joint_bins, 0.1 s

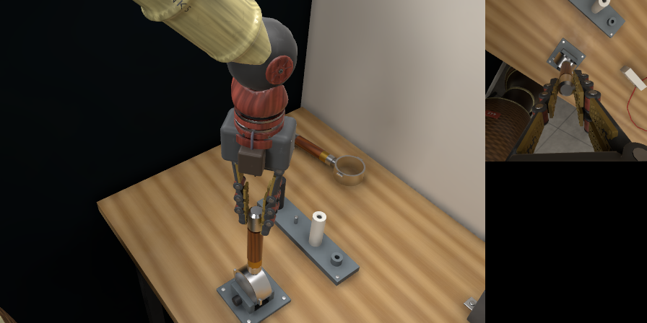R joints 22 14 18 104 -1 44 135, 514 -203 234, -1 -1 -100, 40 -92 0, 24. Torso joints 268. Base. Camera 117 -488 805, 57 45 -69, 62 -78 0

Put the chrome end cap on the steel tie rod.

128 128 128 128 129 128 165 23 128 128 128 128
